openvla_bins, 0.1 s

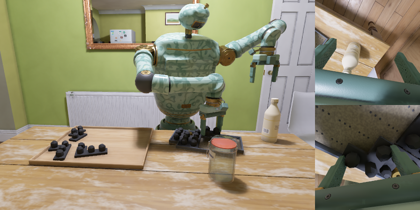R 240 114 876, 0 97 26, -90 11 -43, 82. L 517 -123 961, 0 97 25, 98 -5 19, 110. Base. Camera 1040, 0 -97 -25

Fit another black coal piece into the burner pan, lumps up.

128 132 129 128 128 128 168 128 128 128 128 128 128 255 128 128 128
